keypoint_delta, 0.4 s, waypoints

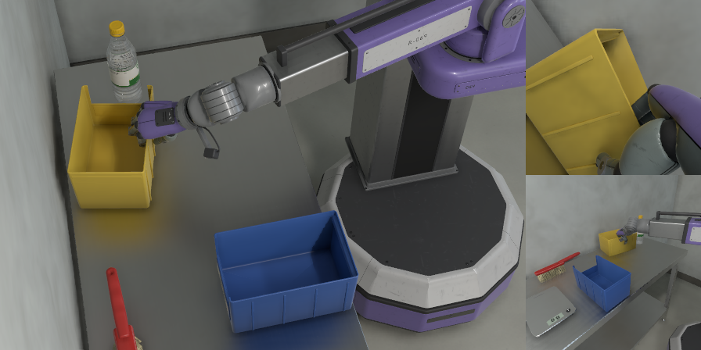R -232 1367 1144, -24 89 38, -97 -19 -17, 14, tips 16 34 121, 21 63 123, 4 63 123, -12 62 120, -28 65 108. Camera 1450, 0 79 61, 100 0 0

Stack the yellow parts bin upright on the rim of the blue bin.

R500504501491498497509502499t499501501i500499500m500498499r500497500l500497500
